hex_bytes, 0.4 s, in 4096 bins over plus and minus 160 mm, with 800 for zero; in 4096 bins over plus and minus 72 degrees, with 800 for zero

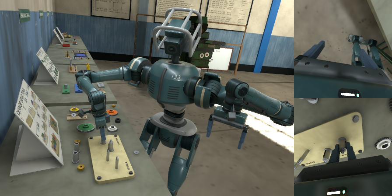R -162 554 908, 17 98 4, -25 0 97, 21. L 340 399 710, 1 100 1, -83 0 56, 110. Base. Camera 607, 3 34 94, 100 -10 0

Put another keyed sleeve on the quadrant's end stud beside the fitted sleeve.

800800800800800800B3D800800800800800800000800800800
